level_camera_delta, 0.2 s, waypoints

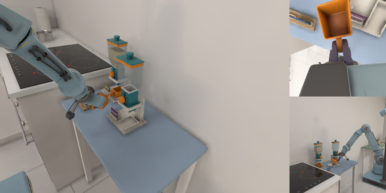R -203 448 601, 17 85 50, 95 0 -33, 11. Base. Camera 564, 3 55 84, 100 -6 0

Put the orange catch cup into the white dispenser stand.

R519519454498533500489 B500500500
